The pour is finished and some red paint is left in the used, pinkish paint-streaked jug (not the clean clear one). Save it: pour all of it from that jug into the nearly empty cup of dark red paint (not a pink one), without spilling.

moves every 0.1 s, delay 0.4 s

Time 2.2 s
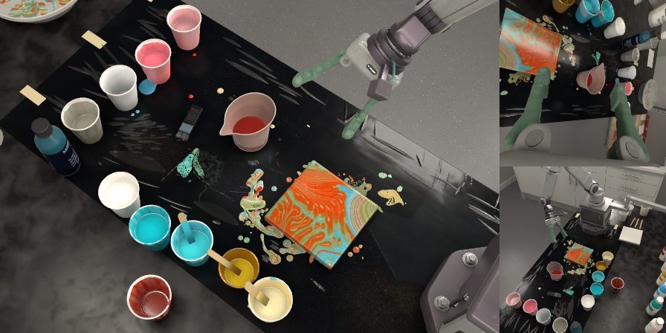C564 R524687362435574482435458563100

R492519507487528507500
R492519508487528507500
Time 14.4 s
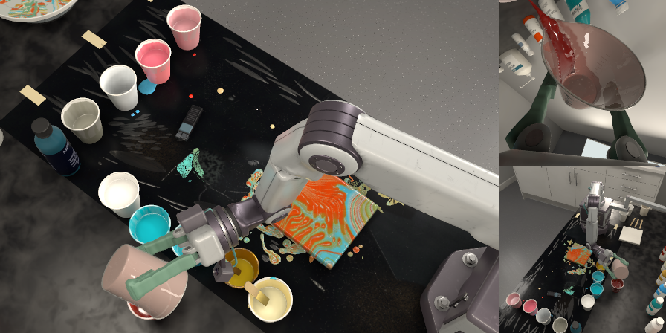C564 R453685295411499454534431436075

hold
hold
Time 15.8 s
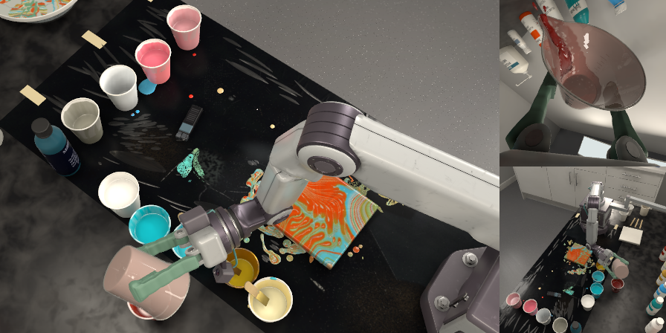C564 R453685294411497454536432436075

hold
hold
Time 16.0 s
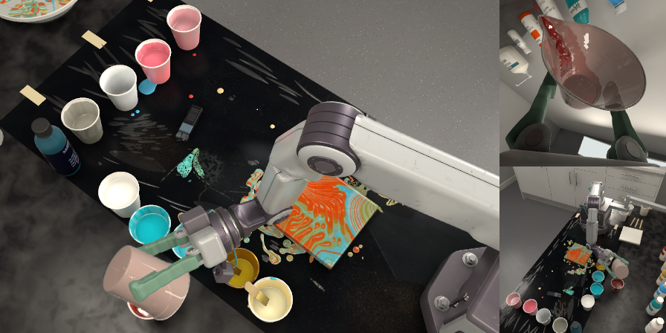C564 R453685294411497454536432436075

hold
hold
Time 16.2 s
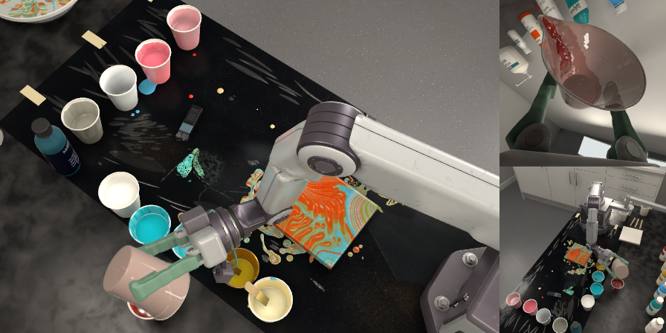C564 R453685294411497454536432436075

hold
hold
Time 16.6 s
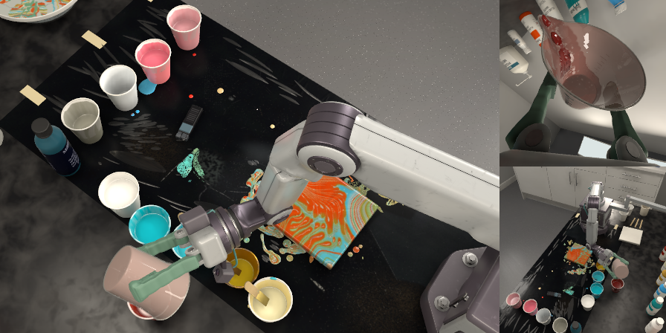C564 R453685294411497454536432436075

hold
hold
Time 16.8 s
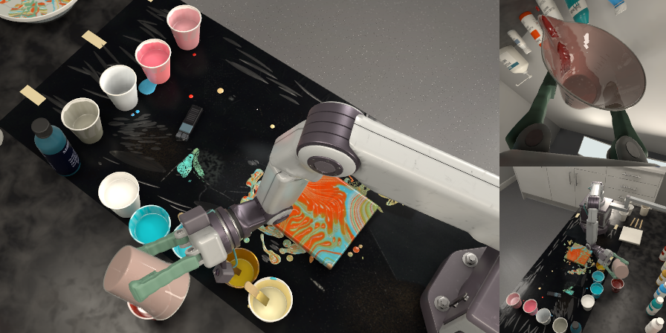C564 R453685294411497454536432436075

hold
hold
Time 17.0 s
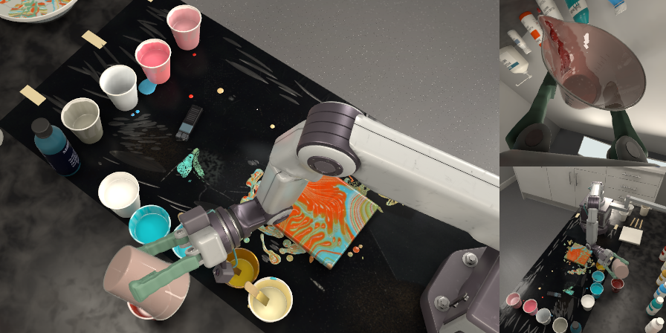C564 R453685294411497454536432436075

hold
hold
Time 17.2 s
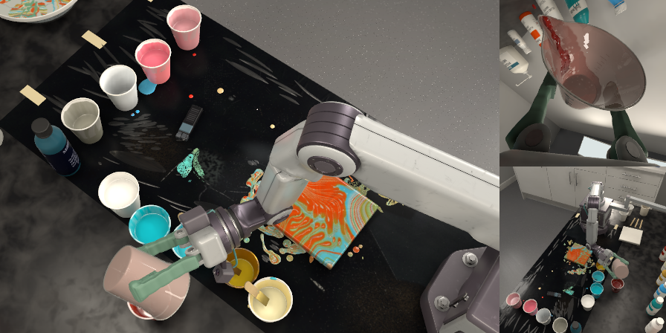C564 R453685294411497454536432436075

hold
hold
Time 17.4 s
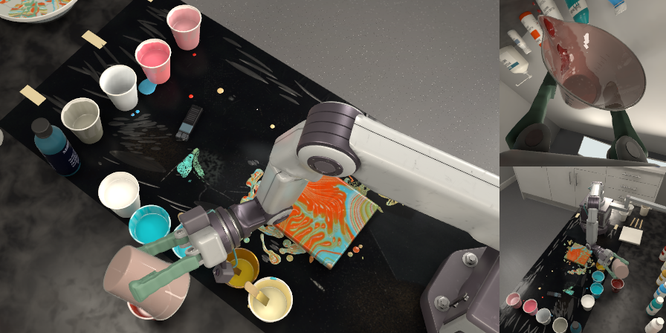C564 R453685294411497454536432436075

hold
hold
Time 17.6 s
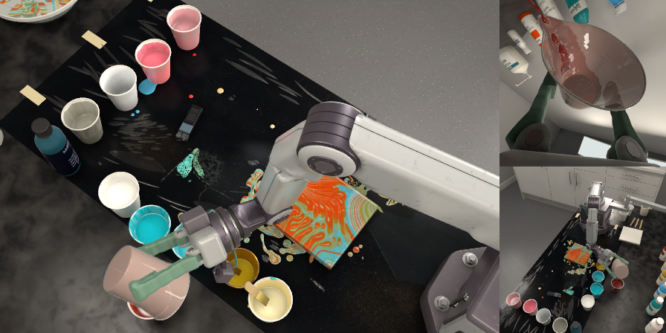C564 R453685294411497454536432436075

hold
hold
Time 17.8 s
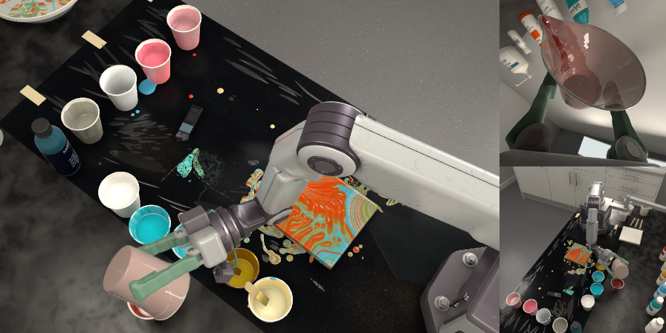C564 R453685294411497454536432436075

hold
hold
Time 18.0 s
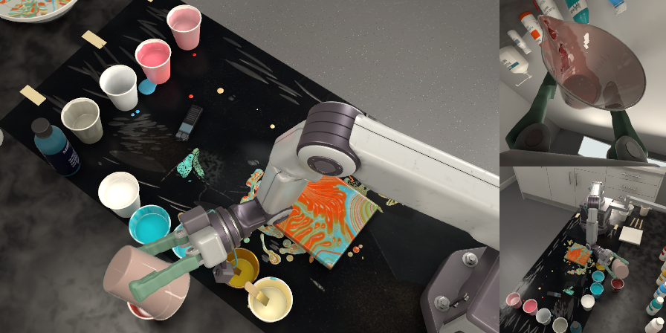C564 R453685294411497454536432436075

hold
hold
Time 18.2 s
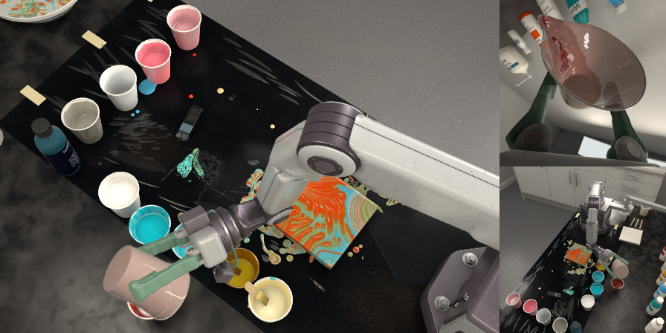C564 R453685294411497454536432436075

hold
hold
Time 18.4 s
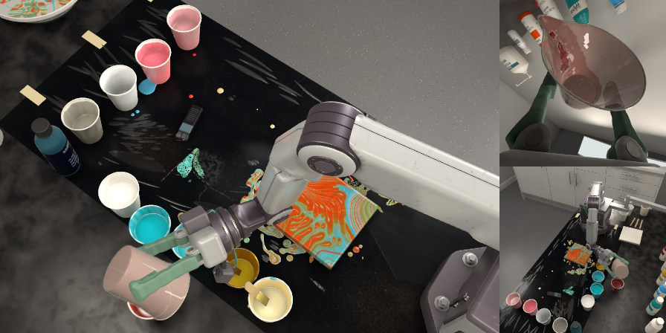C564 R453685294411497454536432436075

hold
hold
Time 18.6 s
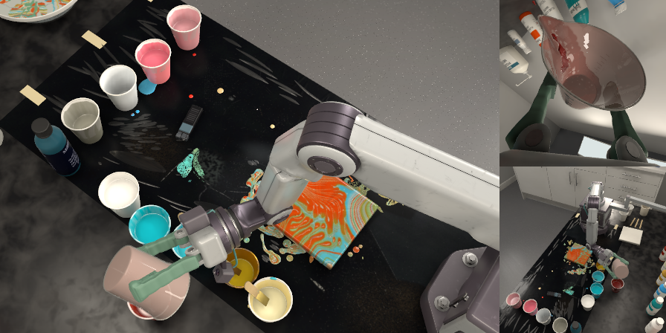C564 R453685294411497454536432436075

hold
hold
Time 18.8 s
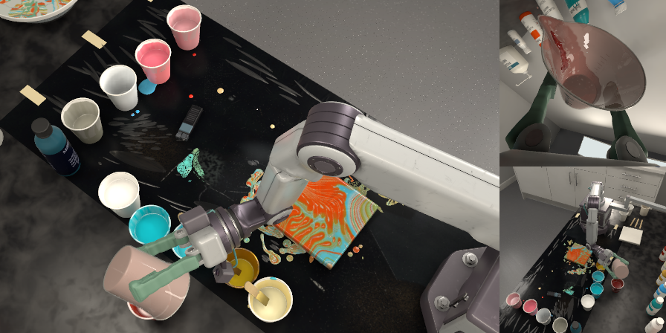C564 R453685294411497454536432436075

hold
hold
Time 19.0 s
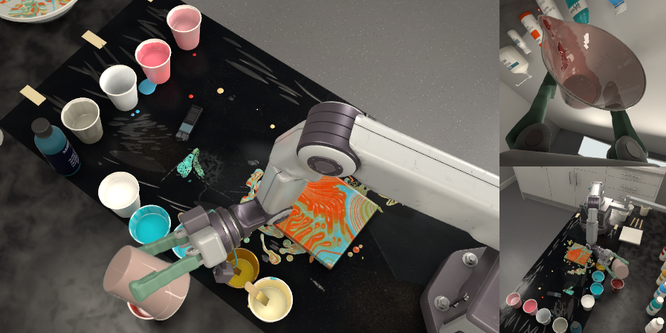C564 R453685294411497454536432436075

hold
hold
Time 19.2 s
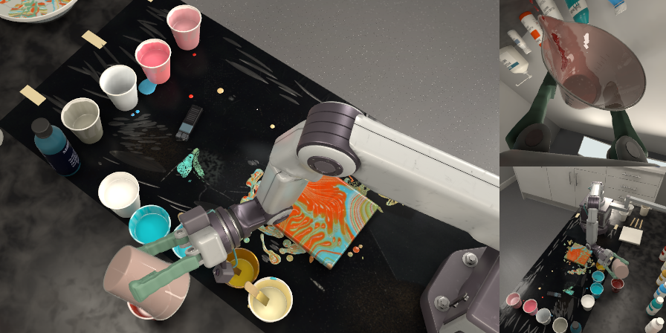C564 R453685294411497454536432436075

hold
hold
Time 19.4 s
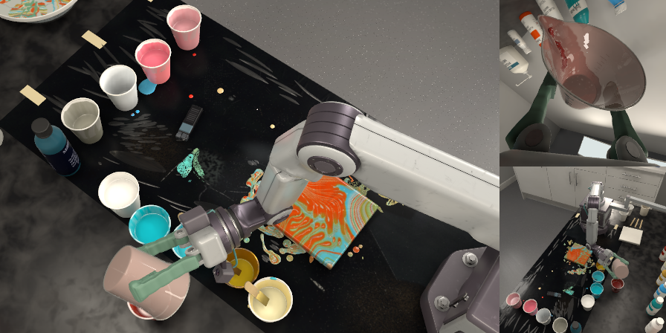C564 R453685294411497454536432436075

hold
hold
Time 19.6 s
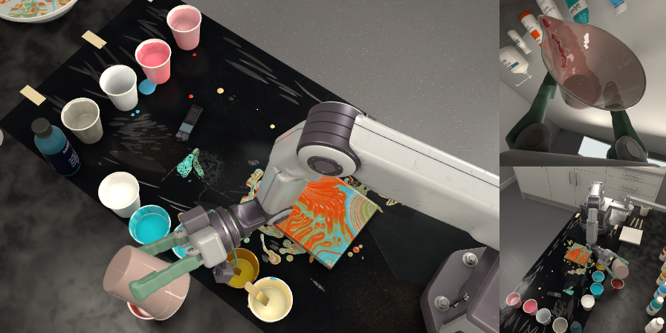C564 R453685294411497454536432436075

hold
hold
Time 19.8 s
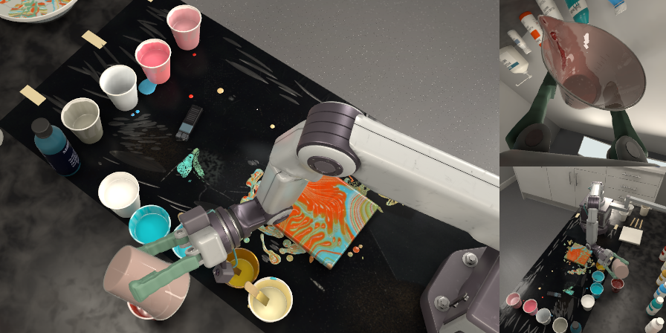C564 R453685294411497454536432436075

hold
hold
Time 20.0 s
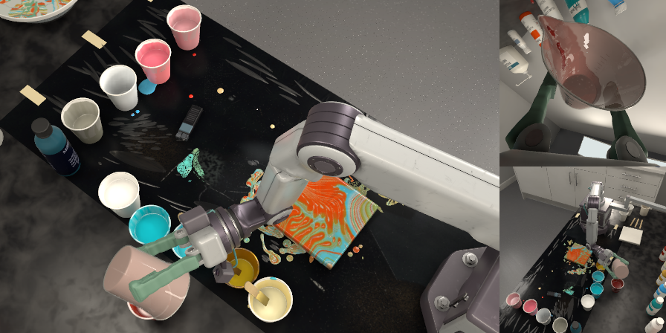C564 R453685294411497454536432436075

hold
hold
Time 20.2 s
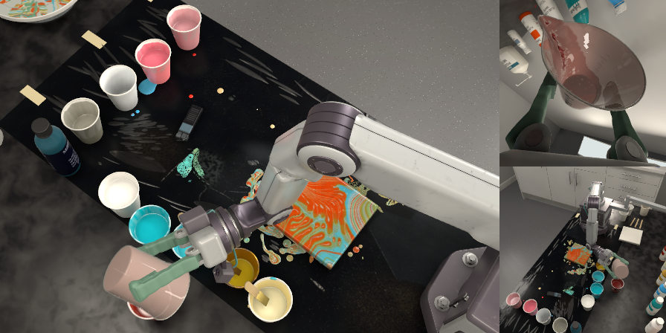C564 R453685294411497454536432436075

hold
hold
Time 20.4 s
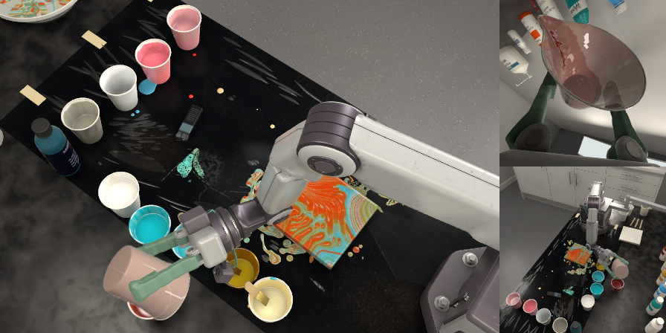C564 R453685294411497454536432436075

hold
hold
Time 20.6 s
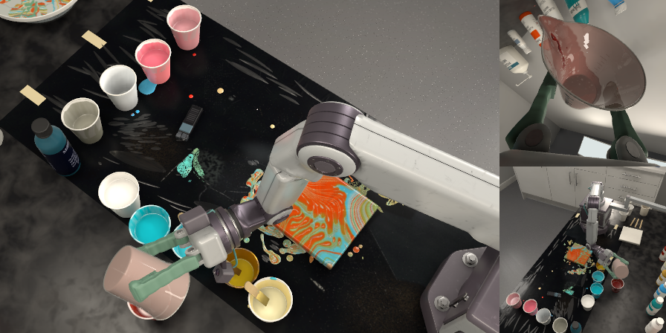C564 R453685294411497454536432436075

hold
hold
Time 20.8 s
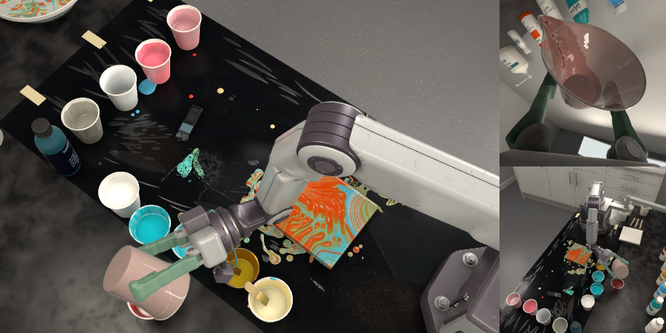C564 R453685294411497454536432436075

hold
hold
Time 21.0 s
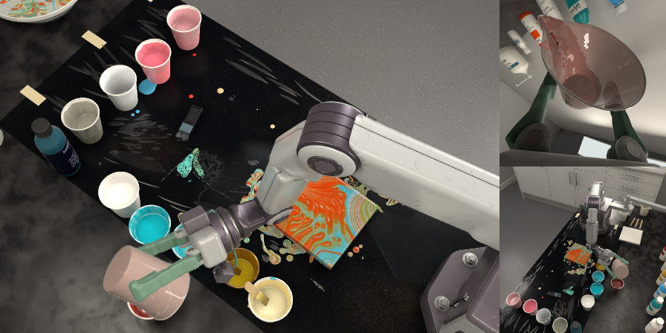C564 R453685294411497454536432436075

R498501501499501497500
R495501503498502494500
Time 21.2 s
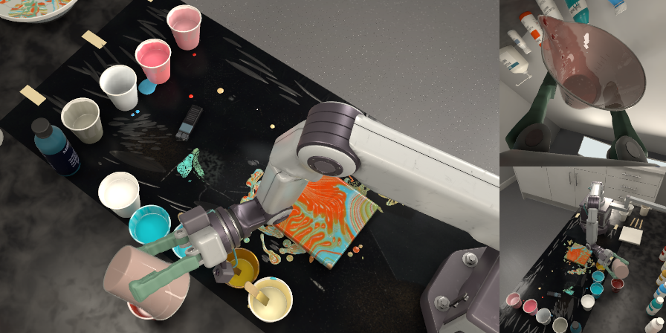C564 R453685294411497454536432436075

R490503505496503489500
R486506506494505484500
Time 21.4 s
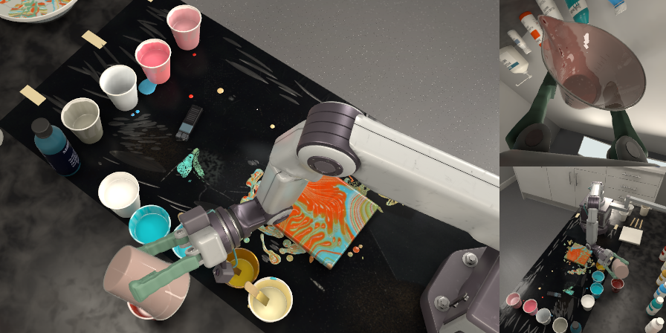C564 R453685294411497454536432436075

R483509508492507481500
R482513511491507478500
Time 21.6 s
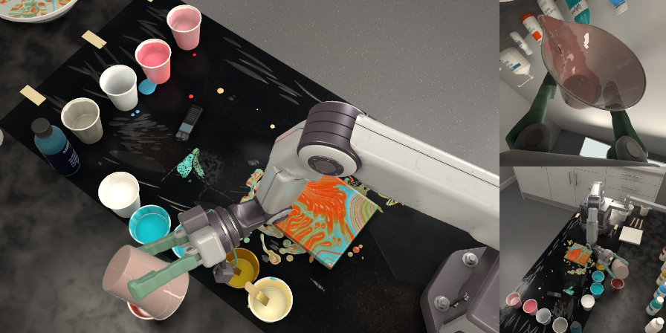C564 R453685295411499454533431436075

R483516512490507477500
R484517512489508477500
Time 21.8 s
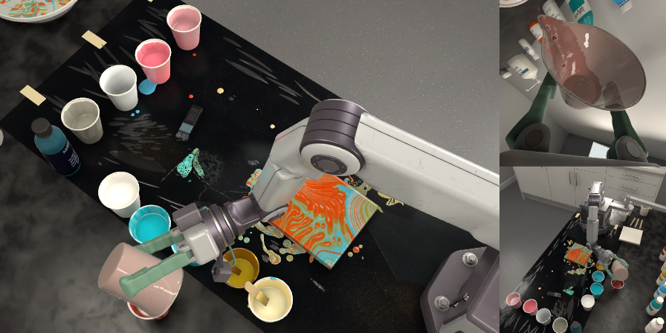C564 R450686296410506457525426438075

R486517512488508478500
R488517512487508479500
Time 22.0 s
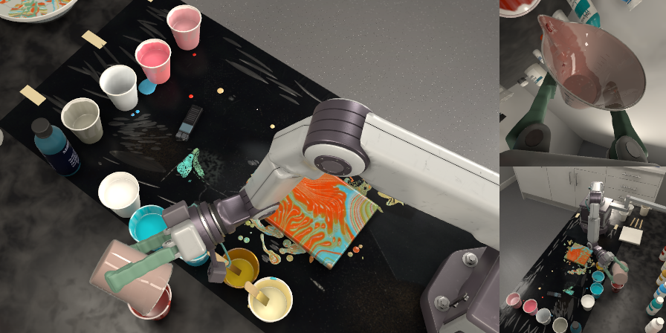C564 R446688298410517461510419442075

R491515512487508480500
R492512511488507481500
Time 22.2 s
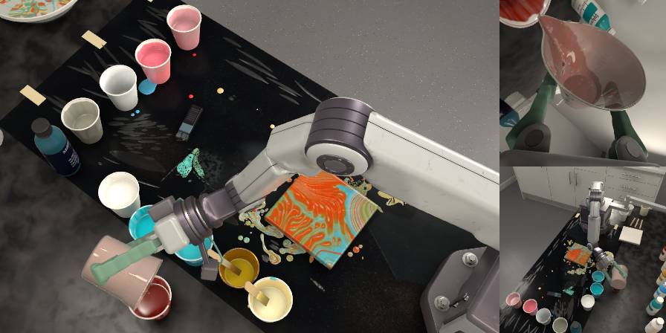C564 R442692301412530463492414449075

R494510511489507483500
R495508510489507485500
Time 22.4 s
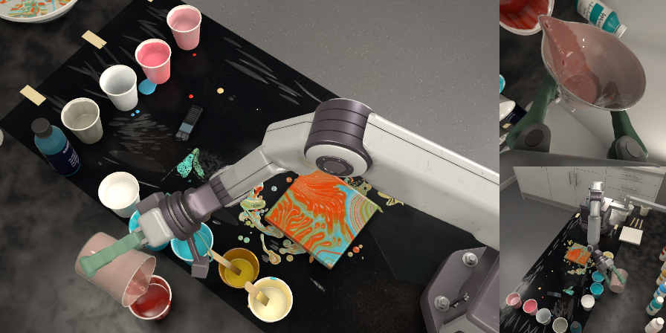C564 R439696303416540464475412459075

R497507508488506485500
R498506507488506486500
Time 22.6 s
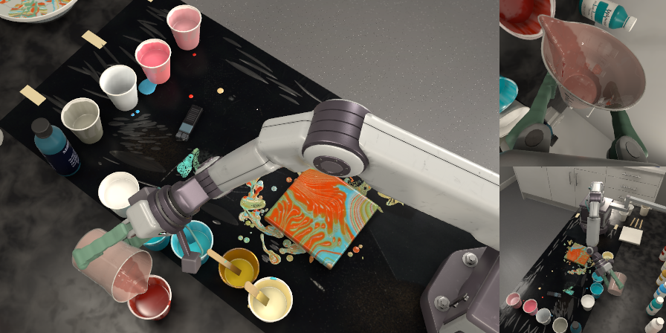C564 R437699306420549465460414469075

R499505507487506486500
R499502507486507485500
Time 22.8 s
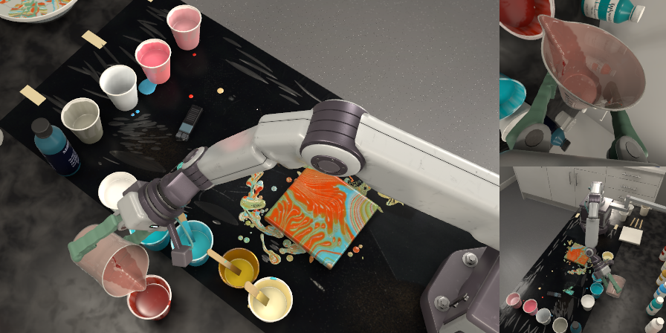C564 R436701308425556464449417478075

R500500507485507484500
R501498508484507483500
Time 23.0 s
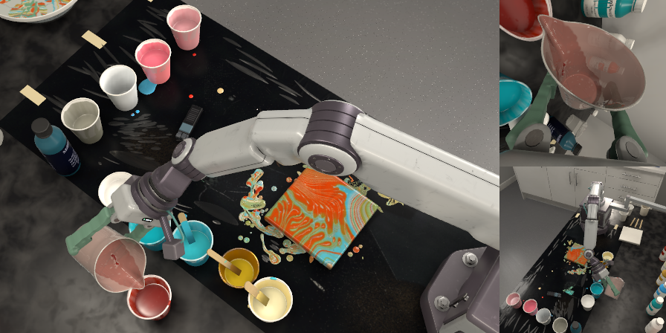C564 R436702310430560462439422488075

R503495510483509483500
R505492511483511485500
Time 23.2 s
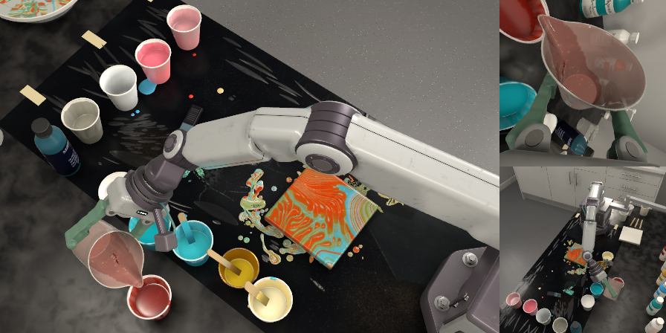C564 R435703312435563458431428498075

R509487514484514488500
R514484517486516490500
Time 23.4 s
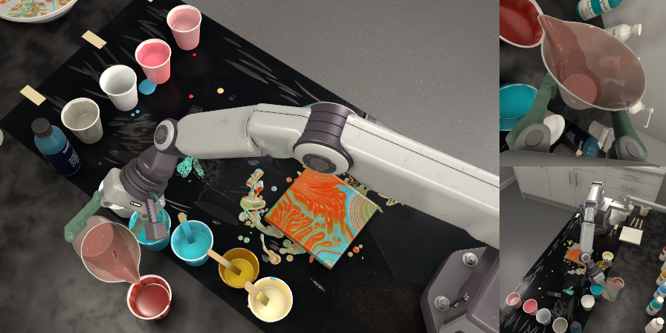C564 R435703313440566454423437510075

R519483522488519492500
R523486525488520493500
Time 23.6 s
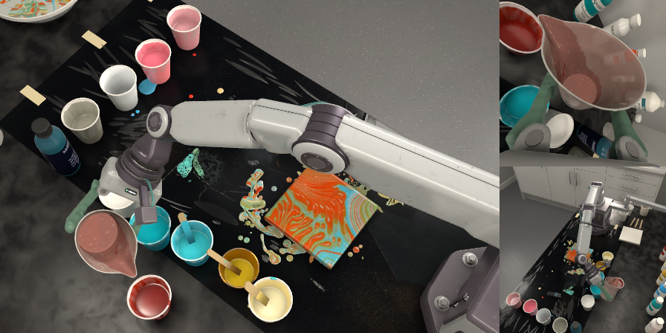C564 R436702315445567450417449523075

R527491528488521495500
R528496530489521496500
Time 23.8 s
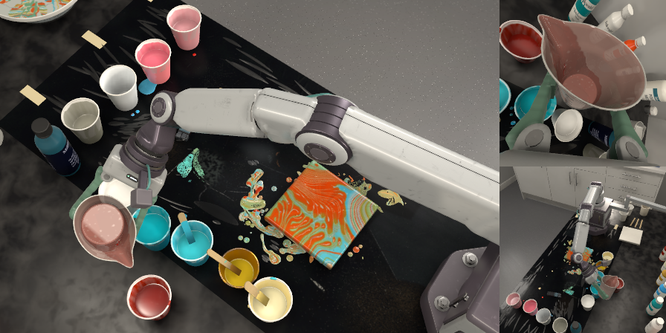C564 R439699319445565448416460538075

R529501531490521497500
R530505532490521498500
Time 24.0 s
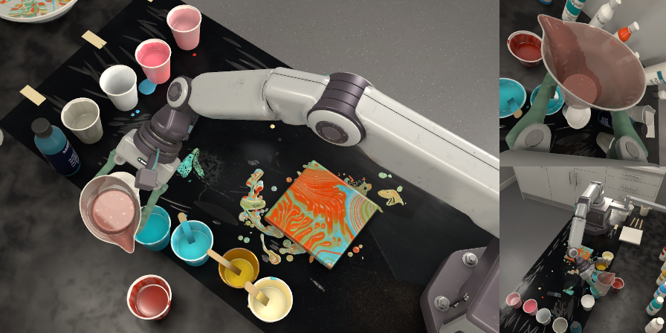C564 R444695324441564450421469553075

R531509533490522499500
R531512534491522499500
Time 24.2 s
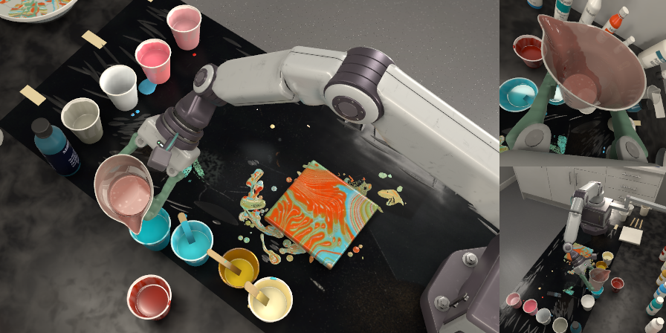C564 R450694330435561455430477568075

R531515534492522500500
R531517533493523501500
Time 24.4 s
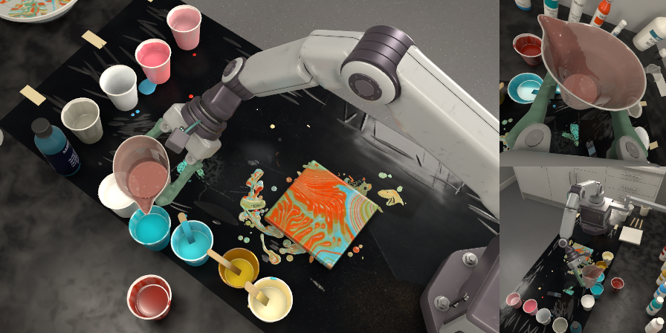C564 R456694337429559461442484580075

R530519532494523501500
R529520532496524501500
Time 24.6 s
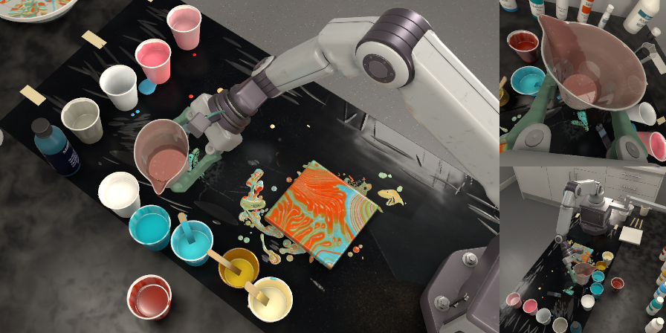C564 R463696344423556469457490590075

R527522531498524500500
R526524529500524499500
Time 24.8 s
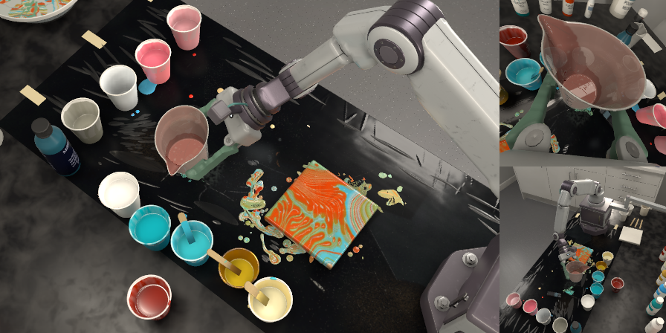C564 R470700352419554479473496596075

R526527529501524499500
R525530528500523500500
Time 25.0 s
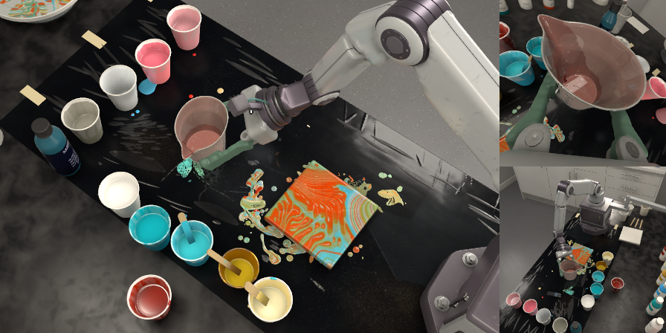C564 R475703357416553488486499599075

R521532523500517500500
R516531517500510499500
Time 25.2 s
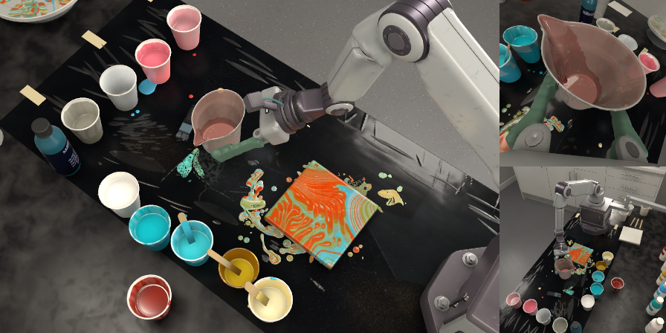C564 R483709365415552507509501600075

R509526510500505500500
R504520504
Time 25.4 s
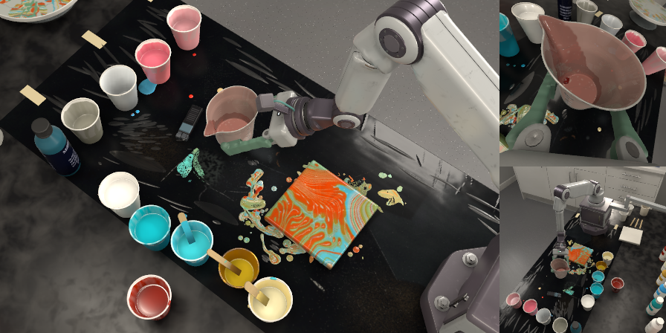C564 R489715372418553522526501596075

R502513501
R500506501
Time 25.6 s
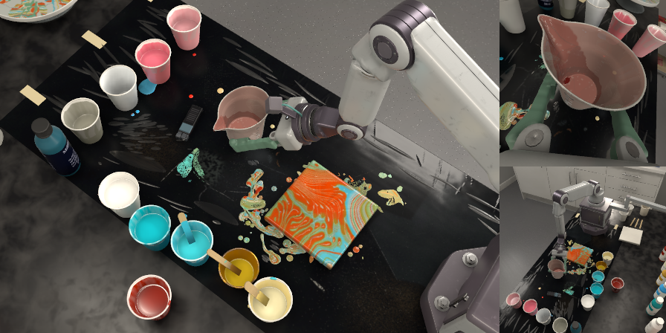C564 R493722376421553531537501593075

R500502500500500499500
hold
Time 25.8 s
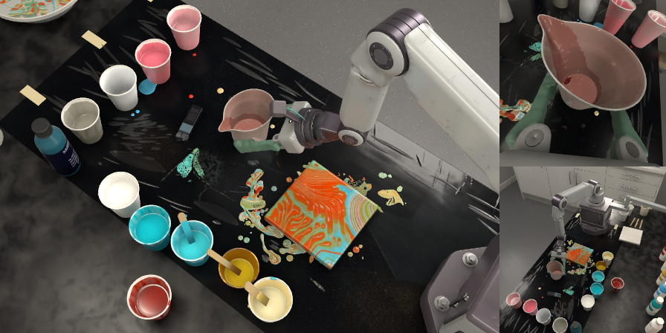C564 R495728378421552533539501592075

hold
hold
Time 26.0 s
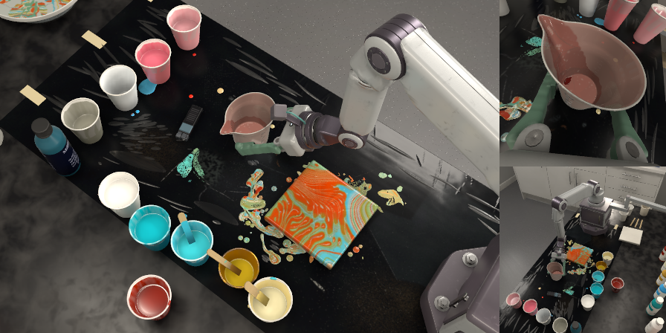C564 R495730378421552533539501592075

R499500500500500500525
hold
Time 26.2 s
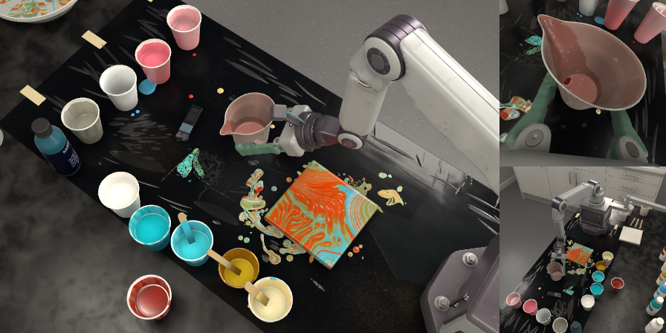C564 R495730378422553533539501592075

R500500500
hold
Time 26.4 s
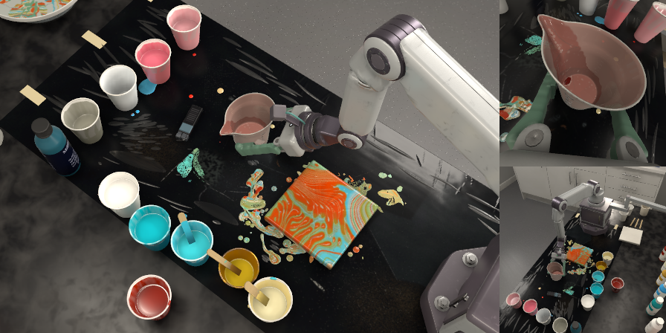C564 R495730378422553533539501592075

hold
R504497499
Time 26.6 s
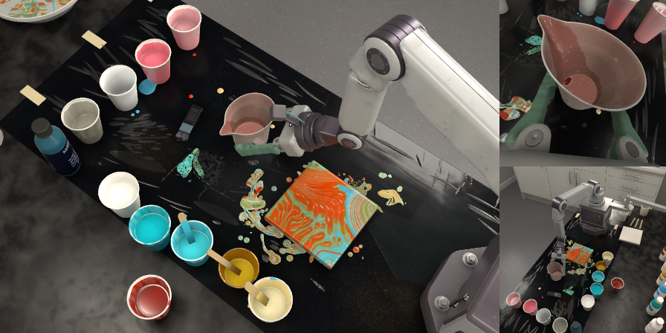C564 R495730378422553533539501592082

R509493496
R517486493
